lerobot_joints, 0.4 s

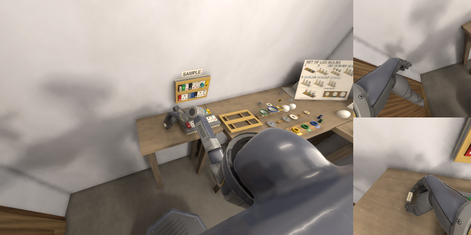R joints 55 27 -38 85 51 -69 13, 555 -278 18, 13 63 -77, 96 -26 -5, 21, tips 15 22 124, 15 72 125, 7 43 74, -10 40 66, -22 39 59. L joints 83 93 -46 114 92 -97 32, 390 322 314, 0 0 -100, -100 0 0, 96, tips 15 12 123, 21 -106 124, 4 -106 125, -13 -107 122, -28 -104 102. Torso joints 522. Base. Head -35 45. Camera 100 -46 586, 59 -40 -70, -57 -82 0
{"right_j1.pos": 55.4, "right_j2.pos": 27.5, "right_j3.pos": -37.9, "right_j4.pos": 85.2, "right_j5.pos": 50.7, "right_j6.pos": -69.2, "right_j7.pos": 12.9, "right_grip.pos": 22, "right_thumb_x.pos": 15.2, "right_thumb_y.pos": 21.6, "right_thumb_z.pos": 124.1, "right_index_x.pos": 15.4, "right_index_y.pos": 71.8, "right_index_z.pos": 125.2, "right_middle_x.pos": 6.5, "right_middle_y.pos": 43.2, "right_middle_z.pos": 73.8, "right_ring_x.pos": -9.8, "right_ring_y.pos": 40.4, "right_ring_z.pos": 65.9, "right_little_x.pos": -21.6, "right_little_y.pos": 39.4, "right_little_z.pos": 59.4, "left_j1.pos": 82.9, "left_j2.pos": 93.4, "left_j3.pos": -46.0, "left_j4.pos": 113.9, "left_j5.pos": 91.7, "left_j6.pos": -97.3, "left_j7.pos": 31.7, "left_grip.pos": 100, "left_thumb_x.pos": 15.1, "left_thumb_y.pos": 12.0, "left_thumb_z.pos": 123.1, "left_index_x.pos": 21.1, "left_index_y.pos": -105.7, "left_index_z.pos": 124.2, "left_middle_x.pos": 4.0, "left_middle_y.pos": -106.2, "left_middle_z.pos": 125.3, "left_ring_x.pos": -12.5, "left_ring_y.pos": -106.9, "left_ring_z.pos": 121.5, "left_little_x.pos": -28.1, "left_little_y.pos": -104.4, "left_little_z.pos": 102.2, "t1.pos": 521.8, "forward.pos": 0.0, "left.pos": 0.0, "turn_left.pos": 0.0, "pan.pos": -34.6, "tilt.pos": 44.6}

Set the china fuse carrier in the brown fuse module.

{"right_j1.pos": 53.8, "right_j2.pos": 28.8, "right_j3.pos": -40.2, "right_j4.pos": 88.5, "right_j5.pos": 42.2, "right_j6.pos": -70.9, "right_j7.pos": 16.9, "right_grip.pos": 22, "right_thumb_x.pos": 14.5, "right_thumb_y.pos": 22.0, "right_thumb_z.pos": 124.1, "right_index_x.pos": 15.4, "right_index_y.pos": 71.5, "right_index_z.pos": 125.1, "right_middle_x.pos": 6.5, "right_middle_y.pos": 43.6, "right_middle_z.pos": 73.4, "right_ring_x.pos": -9.9, "right_ring_y.pos": 40.5, "right_ring_z.pos": 66.2, "right_little_x.pos": -21.4, "right_little_y.pos": 39.4, "right_little_z.pos": 59.4, "left_j1.pos": 82.9, "left_j2.pos": 93.4, "left_j3.pos": -46.0, "left_j4.pos": 113.9, "left_j5.pos": 91.7, "left_j6.pos": -97.3, "left_j7.pos": 31.7, "left_grip.pos": 100, "left_thumb_x.pos": 15.1, "left_thumb_y.pos": 12.0, "left_thumb_z.pos": 123.1, "left_index_x.pos": 21.1, "left_index_y.pos": -105.7, "left_index_z.pos": 124.2, "left_middle_x.pos": 4.0, "left_middle_y.pos": -106.2, "left_middle_z.pos": 125.3, "left_ring_x.pos": -12.5, "left_ring_y.pos": -106.9, "left_ring_z.pos": 121.5, "left_little_x.pos": -28.1, "left_little_y.pos": -104.4, "left_little_z.pos": 102.2, "t1.pos": 521.8, "forward.pos": 0.0, "left.pos": 0.0, "turn_left.pos": 0.0, "pan.pos": -34.6, "tilt.pos": 44.6}
